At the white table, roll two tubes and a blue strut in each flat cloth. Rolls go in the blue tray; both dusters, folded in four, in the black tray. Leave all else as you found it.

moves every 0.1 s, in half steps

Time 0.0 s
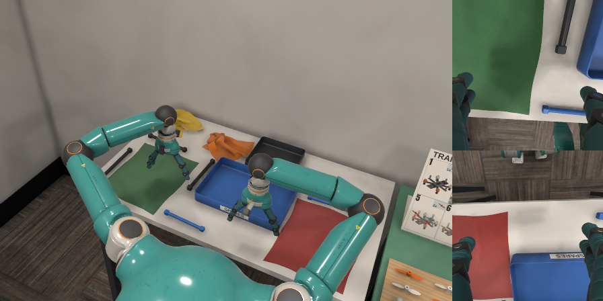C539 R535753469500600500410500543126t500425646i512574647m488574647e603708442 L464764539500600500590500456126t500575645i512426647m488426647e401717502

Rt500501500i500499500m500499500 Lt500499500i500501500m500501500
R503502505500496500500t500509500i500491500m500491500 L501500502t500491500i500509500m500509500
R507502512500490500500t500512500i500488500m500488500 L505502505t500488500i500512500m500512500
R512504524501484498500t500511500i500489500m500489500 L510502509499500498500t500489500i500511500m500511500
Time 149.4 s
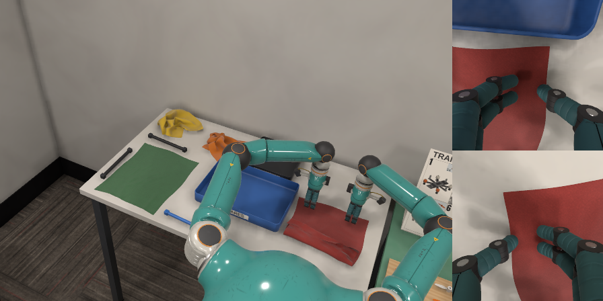C539 R629784508500600500452500413022t500480645i512519646m488519646e661726441 L595785524500600500543500590023t500520645i512481647m488481647e521722511

hold
hold
R500506500 L500504500
R500510500 L500510500
R500512500 L500512500
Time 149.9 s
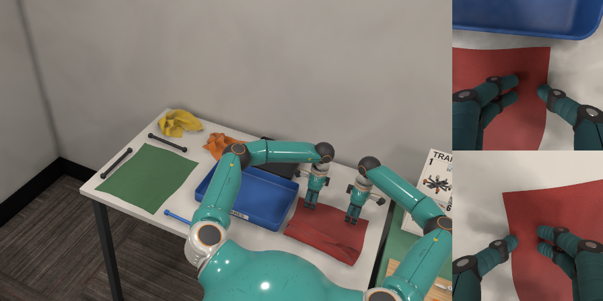C539 R629786508500600500452500413022t500480645i512519646m488519646e661727441 L595787524500600500543500590023t500520645i512481647m488481647e521723511

R500510500 L500510500
R500510500 L500508500
Rm500501501 L500508500
R500508500t500500501i500501501
hold
R500506500
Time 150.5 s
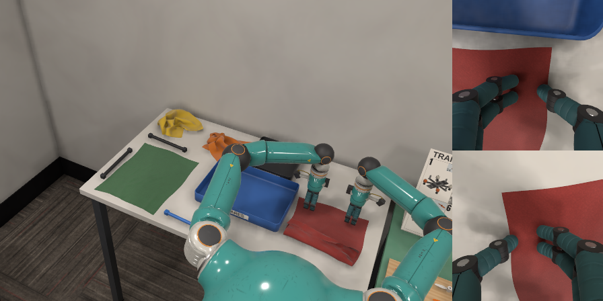C539 R629786508500600501452500413022t500480646i512519647m488519647e661727441 L595788524500600500543500590022t500520645i512481646m488481646e521723511

Rt500499501
L500506500t500501500
R500506500
Rm500502500
Lt500500501
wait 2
Rt500504500i500496500m500496500 Lt500496500i500503500m500503500
R499506498t500505500i500495500m500495500 L501506498t500495500i500504500m500505500
R497506495t500506500i500495500 L499506498t500494500i500504500
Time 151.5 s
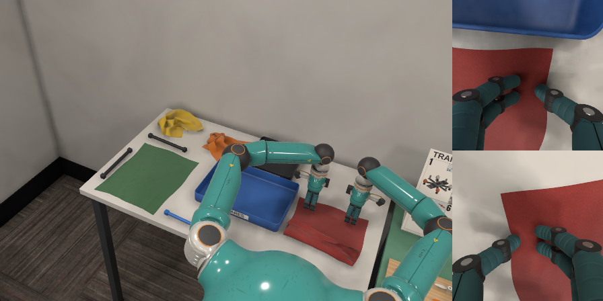C539 R629786508500600501452501412016t500484646i512516647m488517647e661727441 L595788523500600500543500590016t500517645i512484646m488484646e521723511

R497506495t500505500i500495500m500495500 L497506495t500495500i500504500m500505500
R497506495t500505500i500495500m500495500 L495506495t500495500i500504500m500505500
R498506493t500505500i500495500m500495500 L495506495t500495500i500504500m500505500
R498506493t500505500i500495500m500495500 L497506495t500495500i500504500m500505500
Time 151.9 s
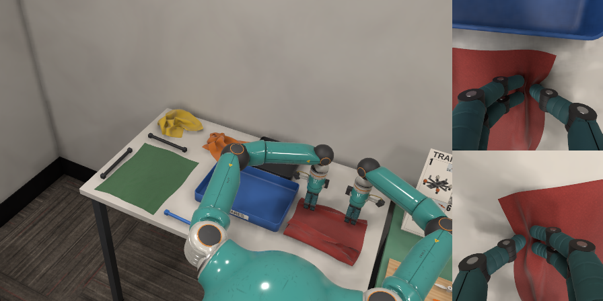C539 R628786507500600501452501413004t500490645i512510646m488511646e661727440 L595788522500600500543500590004t500510645i512488646m488489646e520723511

R497506495t500504500i500495500m500495500 L497506495t500496500i500504500m500505500
R497506495t500504500i500495500m500495500 L497506495t500496500i500504500m500505500
Rt500504500i500495500m500495500 Lt500496500i500504500m500504500
Rt500504500i500495500m500495500 Lt500496500i500504500m500505500
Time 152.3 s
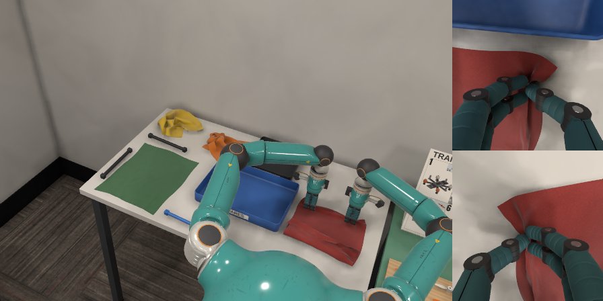C539 R627786506500600501452501412000t500493646i512506647m488507647e662727440 L594787521500600500543500590000t500506645i512493646m488493647e520723511

Rt500503500i500495500m500495500 L498506499t500496500i500504500m500505500
Rt500500499i500495500m500494500 Lt500501500i500505500m500506500
Rt500506497i500495497m500495497 Lt500501500i500505500
R502508501498500499500t500517492i500487494m500487494 Li500505500m500502499
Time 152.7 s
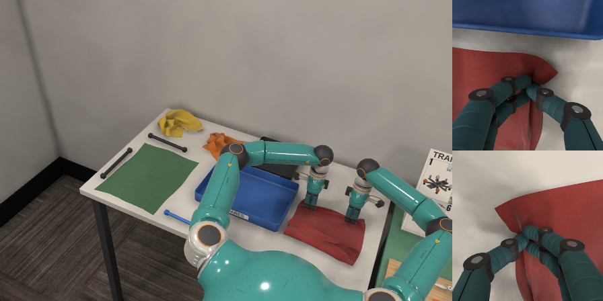C539 R627785506500600500452500412000t500492646i512503647m488505647e662727440 L594787521500600500543500590000t500507646i512496647m488496648e520723511

Rt500526485i500481489m500482489 Lt500489495i500506497m500508496
Rt500528483i500479488m500479488 Lt500479489i500513492m500515491
Lt500472484i500518489m500521488
Lt500476485
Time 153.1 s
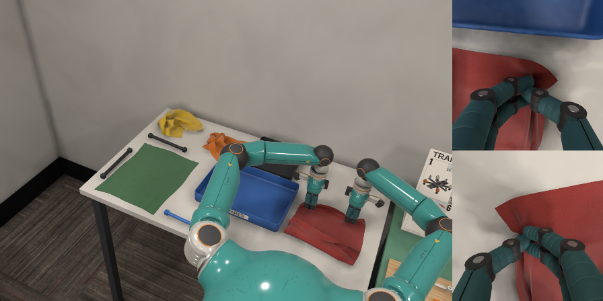C539 R627786506500600500452500412000t500494645i512503647m488504647e662727440 L594787521500600500543500590000t500499643i512499645m488500645e520723511

Lt500480487
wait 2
R501504498 L498504501
R501500498 L498500501
R501496498 L498496499
R501490498t500526484 L496490499
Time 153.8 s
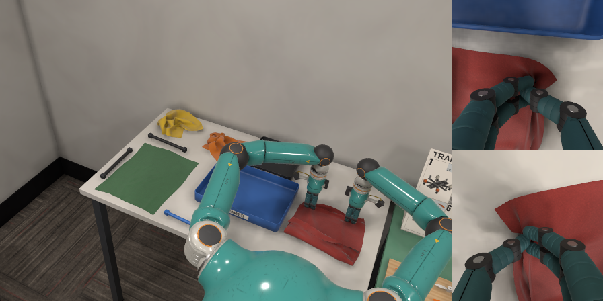C539 R627785506500600500452500412000t500494645i512503647m488504647e662727440 L594787521500600500543500590000t500499643i512499645m488500645e520723511

R501486496 L497486497
R499486496 L499486498
R499488498 L499490498m500516491
R500492500 L498492499
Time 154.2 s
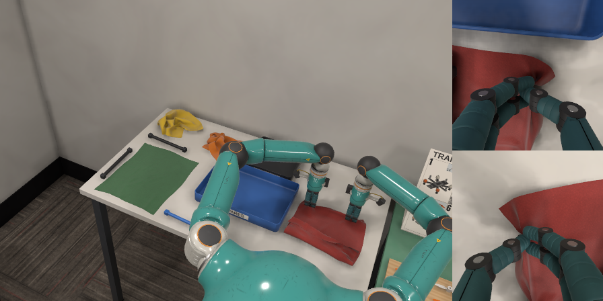C539 R627782505500600500452500412000t500495645i512503647m488504647e662725439 L594784520500600500543500590000t500499643i512500645m488502645e519721511

hold
hold
L500500500
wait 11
Ri500480489
hold
hold
hold
hold
hold
hold
hold
hold
hold
hold
R497494495 L499496498
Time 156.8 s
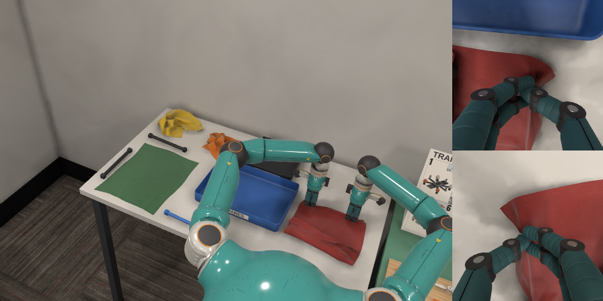C539 R627782505500600500452500412000t500495645i512503647m488504647e662725439 L594784520500600500543500590000t500499643i512500645m488502645e519721511

R494488490502500499500 L496490493502500499500
R492482485505500497500 L496482486
R490480483507500498500 L494478484505502497500
R489480480507500498500 L491478481505502497500
